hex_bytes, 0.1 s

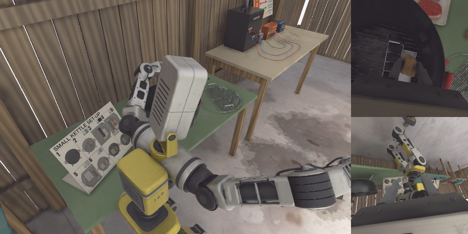R 396 716 438, -72 69 6, -8 0 -100, 59. L 12 806 1229, -21 95 22, 71 0 70, 37. Base. Camera 1773, 0 64 77, 100 0 0

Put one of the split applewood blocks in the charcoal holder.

8008008008008008007757D0801892800800800FFB800800800
